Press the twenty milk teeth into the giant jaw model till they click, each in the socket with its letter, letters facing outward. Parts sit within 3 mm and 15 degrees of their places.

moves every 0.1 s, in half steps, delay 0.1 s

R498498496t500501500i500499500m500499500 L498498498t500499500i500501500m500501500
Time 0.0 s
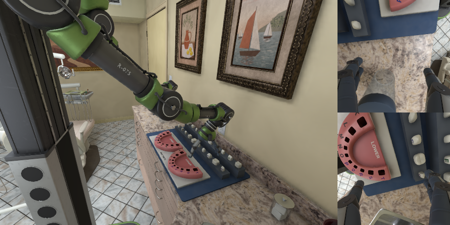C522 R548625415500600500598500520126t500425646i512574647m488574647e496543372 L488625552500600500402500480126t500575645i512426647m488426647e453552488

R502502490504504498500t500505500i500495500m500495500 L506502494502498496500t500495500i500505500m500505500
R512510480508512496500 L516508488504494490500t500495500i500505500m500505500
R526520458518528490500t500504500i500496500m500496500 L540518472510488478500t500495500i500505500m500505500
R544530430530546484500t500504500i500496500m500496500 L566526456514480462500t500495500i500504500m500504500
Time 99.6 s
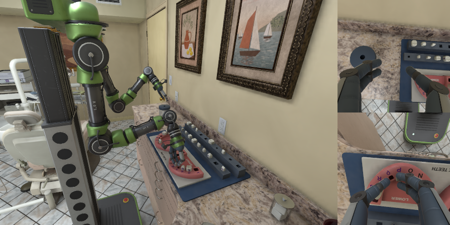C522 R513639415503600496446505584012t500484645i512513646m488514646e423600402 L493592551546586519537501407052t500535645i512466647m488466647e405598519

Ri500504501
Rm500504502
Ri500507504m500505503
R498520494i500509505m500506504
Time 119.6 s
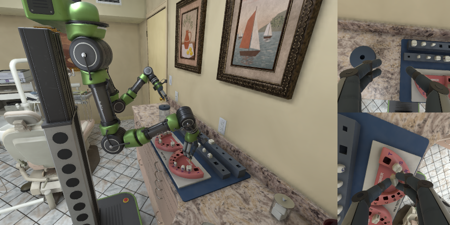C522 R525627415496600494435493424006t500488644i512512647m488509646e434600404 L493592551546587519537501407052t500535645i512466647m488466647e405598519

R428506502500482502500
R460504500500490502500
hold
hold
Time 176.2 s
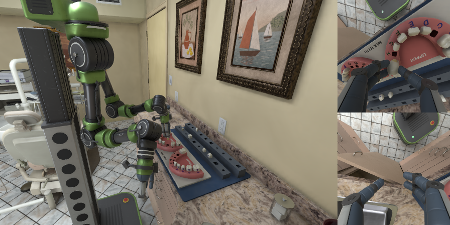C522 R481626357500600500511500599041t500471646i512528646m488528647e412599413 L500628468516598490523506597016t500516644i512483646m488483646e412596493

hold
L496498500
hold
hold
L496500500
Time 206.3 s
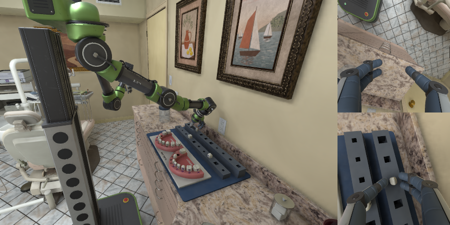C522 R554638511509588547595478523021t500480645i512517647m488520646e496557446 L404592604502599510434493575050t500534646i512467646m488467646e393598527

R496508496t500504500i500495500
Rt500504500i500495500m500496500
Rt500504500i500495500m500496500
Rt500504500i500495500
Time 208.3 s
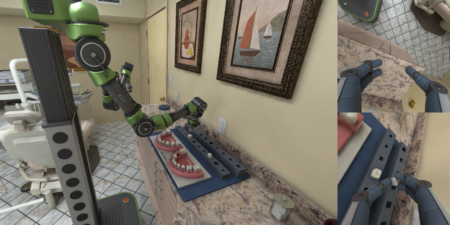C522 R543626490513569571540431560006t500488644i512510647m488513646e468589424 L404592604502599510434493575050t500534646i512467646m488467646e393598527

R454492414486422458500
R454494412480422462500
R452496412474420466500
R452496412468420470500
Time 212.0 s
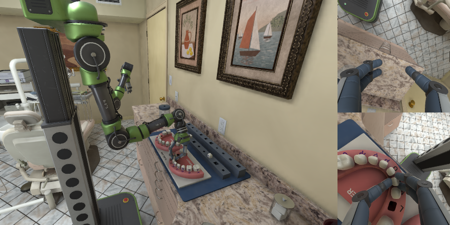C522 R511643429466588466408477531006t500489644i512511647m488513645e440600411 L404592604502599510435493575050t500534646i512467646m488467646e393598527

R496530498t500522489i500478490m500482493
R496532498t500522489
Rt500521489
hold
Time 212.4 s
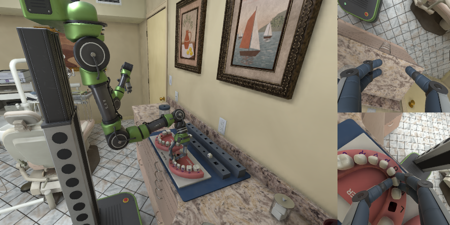C522 R511643429466588466408477531005t500490643i512512646m488513645e440600411 L403592604502599510434493575050t500534646i512467646m488467646e393598527

R496528498
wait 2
R496516498t500511495i500488496m500490497
R496504498t500499500i500499500m500499500
R496500498t500499500i500501500m500501500
R496496498t500498500i500503500m500502500
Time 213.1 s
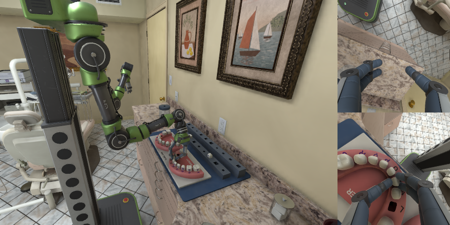C522 R511643429466588466408476531008t500489643i512513647m488514645e440600411 L404592604502599510434493575050t500534646i512467646m488467646e393598527

R496484498t500497500i500504500m500504500
R498470500502500498500t500491500i500511500m500509500
R502454512504496498500t500482502i500517500m500517501
R512444530508490498500t500485502i500514500m500512501
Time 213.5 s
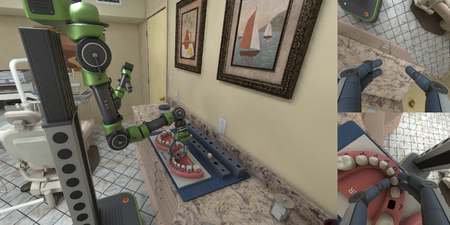C522 R511640429466588467408476531021t500482643i512520646m488521646e439600411 L404592605502599510434493575050t500534646i512467646m488467646e393598528

R526444560514482498500i500508500
R540450586520474496500t500496501
R548460604524468496500
R552466614526466494500
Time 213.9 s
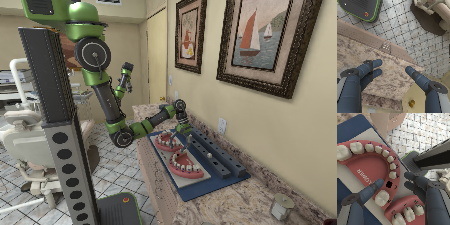C522 R515631440471591470405476519044t500470645i512531647m488530646e444599414 L404592604502599510434493575050t500534646i512467646m488467646e393598528

R552472616528466494500t500499500
R552476618530466492500
R552480616530466492500
R554484618530468492500
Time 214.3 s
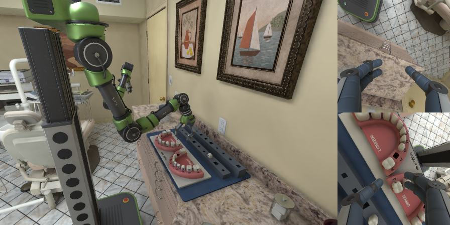C522 R526627463480596481403479493045t500469646i512531647m488530646e453595423 L404592604502599510434493575050t500534646i512467646m488467646e393598527

R554488618530468490500
R554490616532470490500
R552492612532472490500
R548494604530474492500
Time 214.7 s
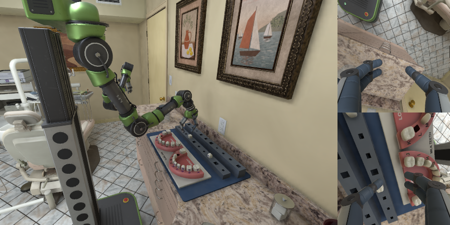C522 R534625481486599493405485474045t500468646i512531647m488530646e459592428 L404592605502599510434493575050t500534646i512467646m488467646e393598527

R538500582524480492500
R526502556516486494500
R514504528510492496500
hold
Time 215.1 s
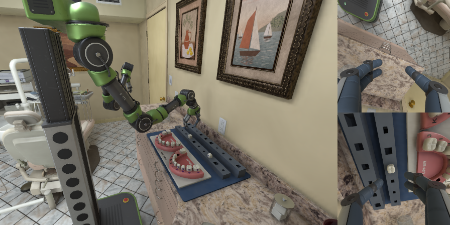C522 R540625495490599504408492462045t500468646i512531647m488530646e464589433 L404592605502599510434493575050t500534646i512467646m488467646e393598527

hold
hold
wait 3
R500500496
hold
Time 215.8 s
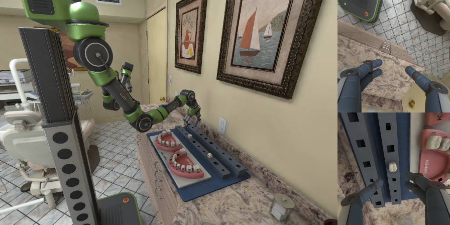C522 R541625496491599506408493461045t500468646i512531647m488530646e464589433 L404592605502599510434493575050t500534646i512467646m488467646e393598527

hold
B500497500
B500488500
B500474500
B500461500
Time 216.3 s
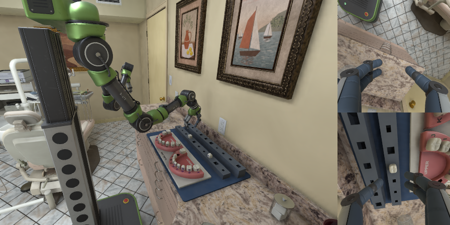C522 R542625494491599505408493461045t500468646i512531647m488530646e465589431 L405593603502600510434494575050t500534646i512467646m488467646e394598526

B500450500
B500442500
B500437500
B500436500
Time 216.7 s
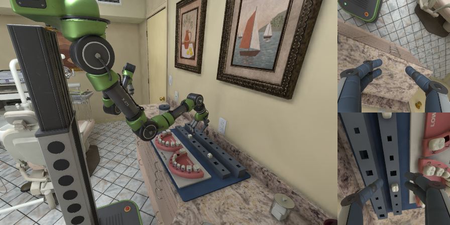C522 R551625472490599506408493461045t500468646i512531647m488530646e473589413 L414592581502599510435493575050t500534646i512467646m488467646e402598507

B500439500
B500444500
B500451500
B500461500
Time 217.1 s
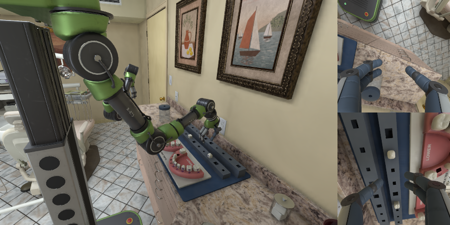C522 R562625446490599506408493461045t500468646i512531647m488530646e485589384 L425592555502599510434493575050t500534646i512467646m488467646e414598478

B500473500
B500487500
hold
hold
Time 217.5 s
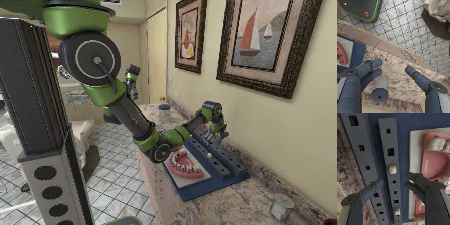C522 R565626439490599506408493461045t500468646i512531647m488530646e488589377 L428591547501599511434493575050t500534646i512467646m488467646e417598471

R494504506 B500500500
R496512502
R496530500
R496542502
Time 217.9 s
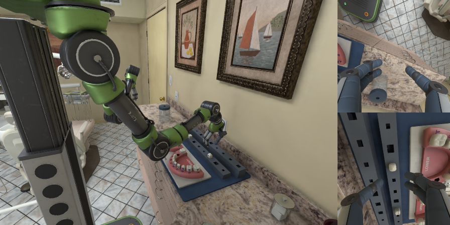C522 R564627441491599505408493461045t500468646i512531647m488530646e487589377 L427592549502599510434493575050t500534646i512467646m488467646e416598472

R494544506
R494534508
R496520504
hold
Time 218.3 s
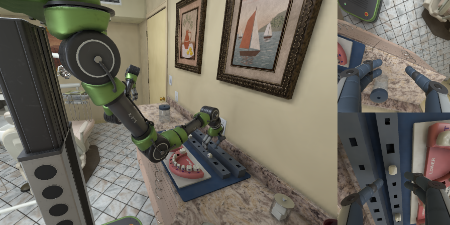C522 R563633442490599505408493461045t500468646i512531647m488530646e486589377 L428592548502599510434493575050t500534646i512467646m488467646e417598471

R500500496500500500500
R500498496
hold
hold
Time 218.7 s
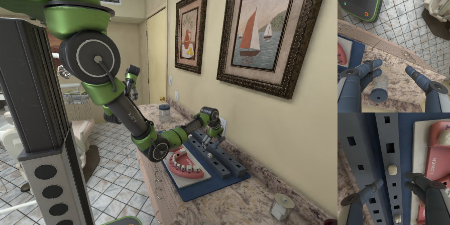C522 R563634442490599505408493461045t500468646i512531647m488530646e486589377 L428592549502599510434493575050t500534646i512467646m488467646e417598472

R500492496
R502488494
R502494490
R502504490
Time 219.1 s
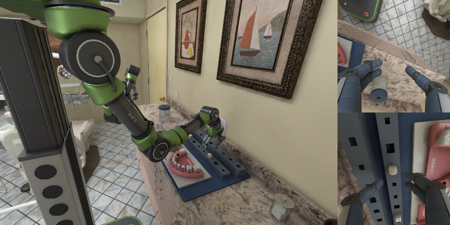C522 R564633442490599505408493461045t500468646i512531647m488530646e486589377 L428592549502599510434493575050t500534646i512467646m488467646e417598472

hold
hold
hold
hold
R498510498t500505500i500495500m500495500
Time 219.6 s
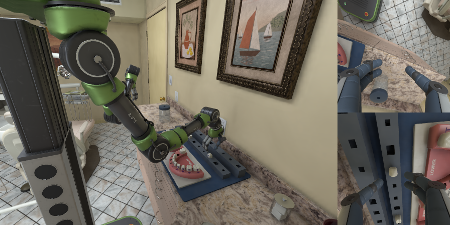C522 R564634441490599505408493461045t500468646i512531647m488530646e486589377 L428592549502599510434493575050t500534646i512467646m488467646e417598472

R498524496
R498538496500498500500t500505500i500495500
R500546496t500505500i500495500m500495500
R500546498t500505500i500495500
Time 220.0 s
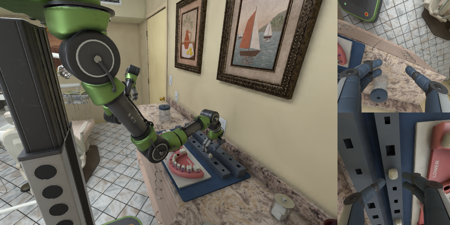C522 R564638441490599505408493461035t500474646i512526646m488525646e486589376 L428592549502599510434493575050t500534646i512467646m488467646e417598472

R500538498t500505500i500495500m500496500
R498524498t500505500i500495500m500496500
Rt500505500i500495500m500496500
Rt500505500i500495500m500496500
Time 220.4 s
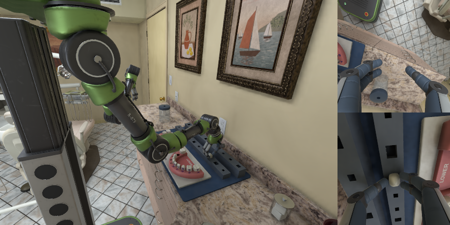C522 R564645441490599505409493460022t500481646i512519647m488520646e486590376 L428592549502599510434493575050t500534646i512467646m488467646e417598472

Rt500505500i500495500m500496500
Rt500500499i500501500m500495500
Rt500510496i500493497m500494498
Rt500519491i500485494m500487495
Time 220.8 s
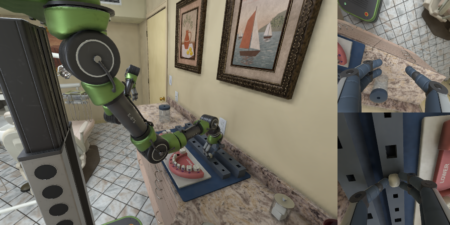C522 R564645441490599505408493460020t500481646i512518647m488518647e486590376 L428592549502599510434493575050t500534646i512467646m488467646e417598472

R500496498t500523489i500482493m500484493
R500484498t500518493i500485495m500487495
R498468498t500517493
R492452502500502500500
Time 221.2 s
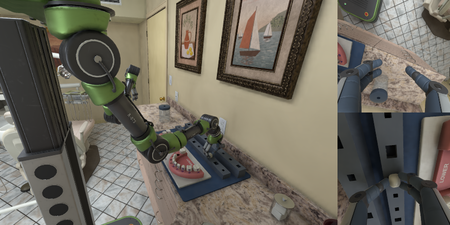C522 R564644441490599505408493460016t500484644i512517646m488518646e486590376 L428592549502599510434493575050t500534646i512467646m488467646e417598472

R482444508500506500500
R460444526500516500500
R434450544500524500500
R412460560500530500500
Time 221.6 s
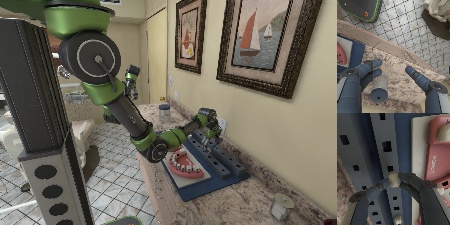C522 R560635443491599506407493465016t500484644i512517646m488518646e485590377 L428592549502599510434493575050t500534646i512467646m488467646e417598472

R402470568500534500500
R396476572500538500500
R394480574500540500500
R390482576500540500500
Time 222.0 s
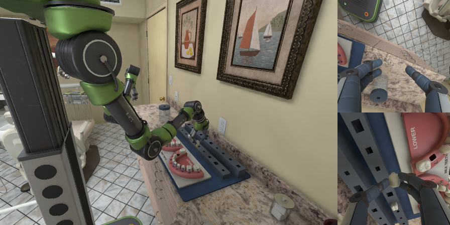C522 R544630455492599507401493485016t500484644i512517646m488518646e479591381 L427592549502599510434493575050t500534646i512467646m488467646e417598472

R390486578500540500500
R388490578500540500500
R388490578500540500500
R388492578500540502500
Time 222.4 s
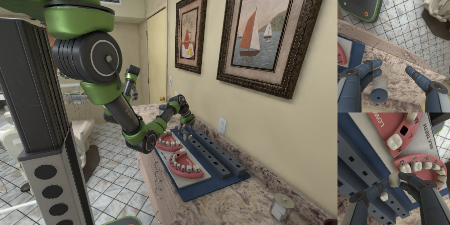C522 R525628468494599509401494508016t500484644i512517646m488518646e473589388 L428592549502599510434493575050t500534646i512467646m488467646e417598471

R388494578500540502500
R388494578502540500500
R388496576502540500500t500516493i500485494m500486494
R392498574500538500500
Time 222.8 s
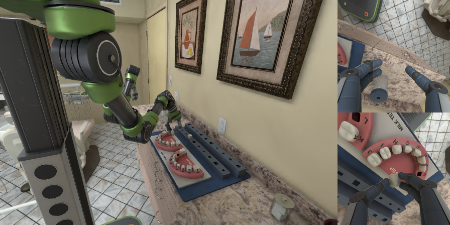C522 R504627484497599510406494534016t500484644i512517646m488517646e466583401 L428592549502599510434493575050t500534646i512467646m488467646e417598471

R402500568500536500500
R422502552500528500500
R446502534500518502500t500518492i500483493m500484493
R472502516500510502500
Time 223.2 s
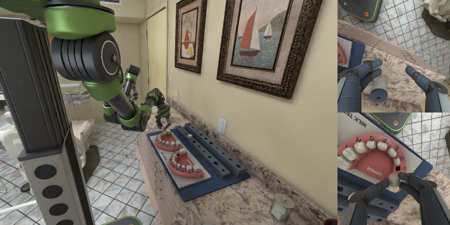C522 R490628494499599510413494550016t500484644i512517646m488517646e461576411 L427592549502599510434493575050t500534646i512467646m488467646e417598471

R488500506
Rm500485494
hold
hold
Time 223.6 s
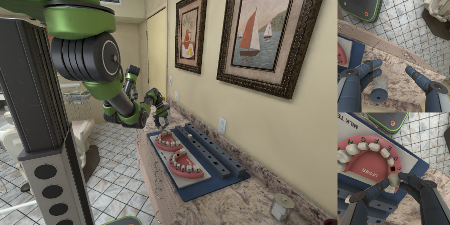C522 R489628495499599510414493551016t500484644i512517646m488517646e461575412 L428592549502599510434493575050t500534646i512467646m488467646e417598471

R500512498500502502500
R500528498500502504500
R502542498500504506500
R502548498498504506500
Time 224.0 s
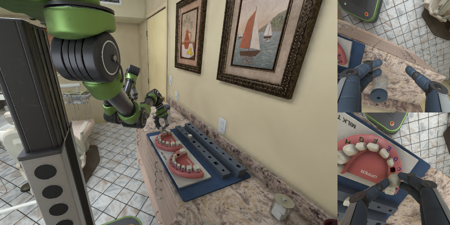C522 R489631495497599510415492552016t500484644i512517646m488517646e461575413 L428592549502599510434493575050t500534646i512467646m488467646e417598471

R502546498
R498542498
R498536498
R498534496
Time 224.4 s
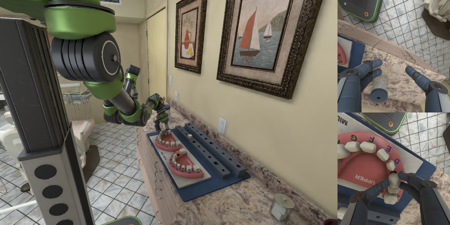C522 R489640495495599509416491554016t500484644i512517646m488517646e462573414 L428592549502599510434493575050t500534646i512467646m488467646e417598471

R498530496
R498528496
R500524498
R500528496t500520491i500481492m500483493
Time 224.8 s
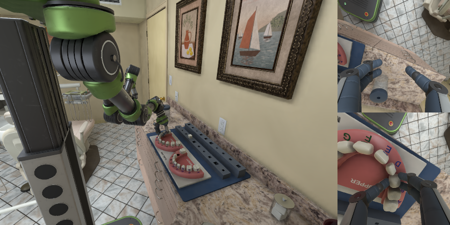C522 R489643495495599510416491553016t500484644i512517646m488517645e462572415 L427592548502599510434493575050t500534646i512467646m488467646e417598471

R500528496t500524488m500482493
R500528496
Ri500480493
hold
hold
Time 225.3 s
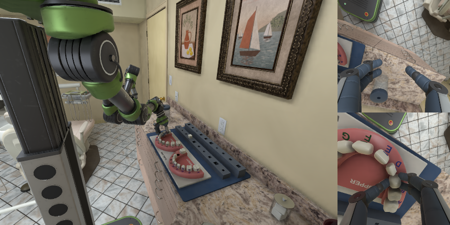C522 R489644495495599510416491553015t500485643i512517645m488517645e463571415 L427592548502599510434493575050t500534646i512467646m488467646e417598471

R500514496t500512495i500490497m500490497
R500506496t500500501i500499500m500499500
R500500496t500499500i500501500m500501500
R500496496t500498500i500502500m500502500
R500482496t500497500i500503500m500503500
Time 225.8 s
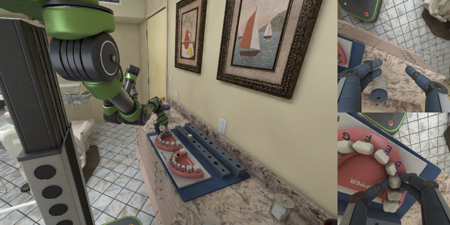C522 R489643495495599509416491553019t500483644i512519645m488519645e463572415 L427592549502599510434493575050t500534646i512467646m488467646e417598472

R502468496t500491501i500508501m500508501
R514450498500492498500t500486501i500513501m500511501
R532444496498482498500t500489501i500510501m500509501
R556450498498468498500t500493501i500505500
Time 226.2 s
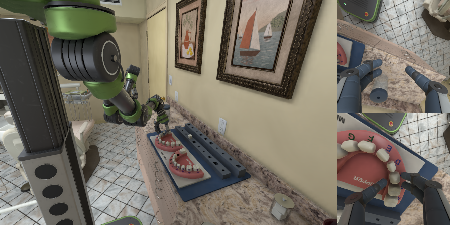C522 R490639495495599509416491553034t500475644i512526646m488526646e463573414 L428592549502599510434493575050t500534646i512467646m488467646e417598472

R574462498496458496500i500501500
R586474498496454496500
R588484498496452494500
R588490498496450494500
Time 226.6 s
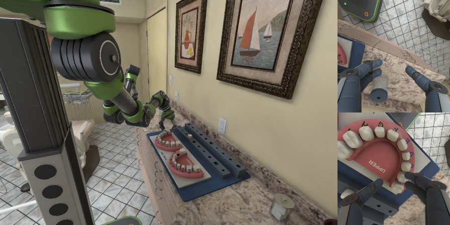C522 R501632495495600506406493534046t500468645i512531646m488531646e467573413 L428592549502599510434493575050t500534646i512467646m488467646e417598472

R588494498498450494500
R588496498498450494500 L498498496
R588500496498452494500
R590502498498452494500
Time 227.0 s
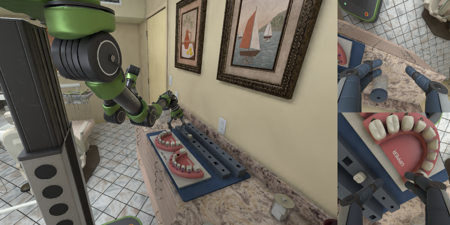C522 R516631495496600503400496506046t500468645i512531646m488531646e473572412 L428592549502599510434493575050t500534646i512467646m488467646e417598471

R588504498500452494500
R586506498500452492500
R580510496500454494500
R564510496500464494500
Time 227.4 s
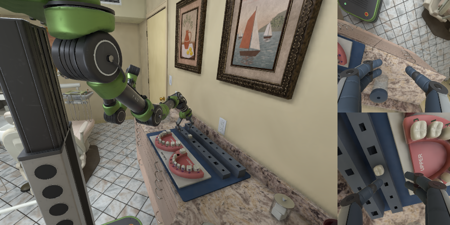C522 R531632496499600501403499477046t500468645i512531646m488531646e479570412 L428592549502599510434493575050t500534646i512467646m488467646e417598471

R546508498502474496500
R524504498
hold
hold
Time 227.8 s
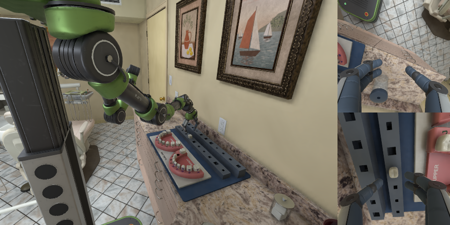C522 R540634496501600501408502460046t500468645i512531646m488531646e484569411 L428592549502599510434493575050t500534646i512467646m488467646e417598471

hold
R498510496t500504500i500496500m500496500
R498522496m500495500
R498538496498500500500t500505500i500496500
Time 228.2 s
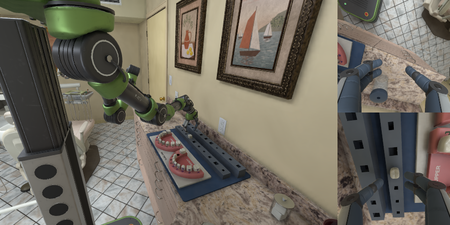C522 R540636495502600501408502460041t500471645i512529646m488528646e484569411 L428592549502599510434493575050t500534646i512467646m488467646e417598471

R500546496t500505500i500496500m500495500
R500546496t500504500i500496500m500496500
R500536498t500504500i500496500m500496500
R498522496t500504500i500496500m500496500
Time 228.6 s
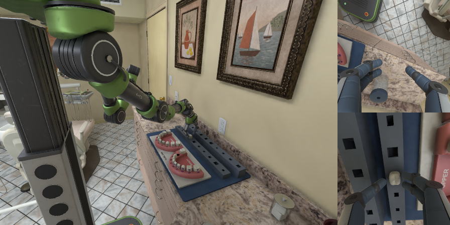C522 R541643495501600500408501460031t500476645i512524646m488523646e485565414 L428592549502599510434493575050t500534646i512467646m488467646e417598471

Rt500504500i500496500m500496500
Rt500504500i500496500m500496500
Rt500504500i500496500m500496500
Rt500504500i500496500m500499500
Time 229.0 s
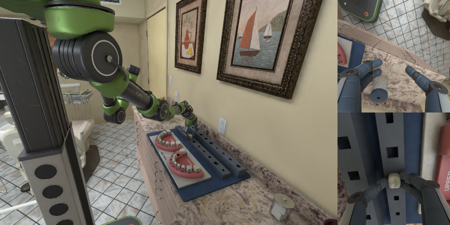C522 R541645495502600500408502460022t500480645i512520646m488519647e485565414 L428592549502599510434493575050t500534646i512467646m488467646e417598471

R498496498t500500501i500501500
R498482498t500509497i500494498m500493498
R498468496502502500500t500519492i500486495m500485495
R498452490508512506500t500525487i500480492m500479492
R496446484516522512500i500480492
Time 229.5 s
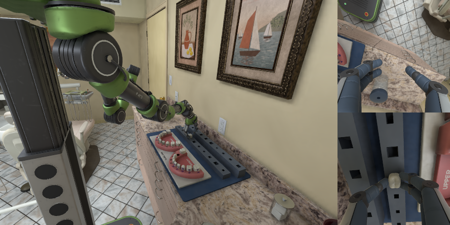C522 R541643496502600501408502460019t500483645i512519646m488519646e485566413 L428592549502599510434493575050t500534646i512467646m488467646e417598471

R492450474528540524500i500479492m500478492
R488460466536556532500t500522489m500478491
R486472460542566538500
R484478458544570540500
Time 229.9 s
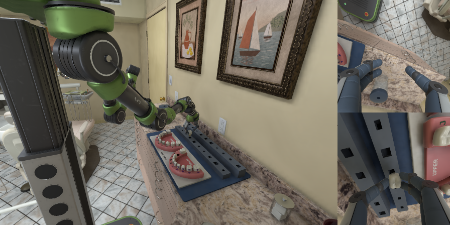C522 R539634492490598518402493484018t500484644i512519646m488519647e483577402 L428592549502599510434493575050t500534646i512467646m488467646e417598471

R484484456544572542500
R484486458542574542500
R484490458540576542500
R482492458538576542500
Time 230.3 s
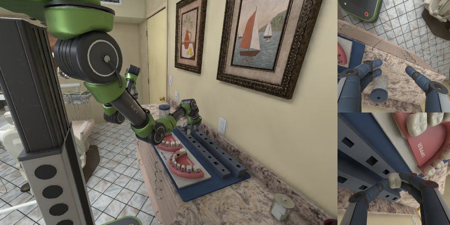C522 R537632487482588545405472516018t500484644i512519646m488519647e481584393 L428592549502599510434493575050t500534646i512467646m488467646e417598471

R480492458536576544500
R480492458536576544500
R480494460534576544500
R480494460530576544500
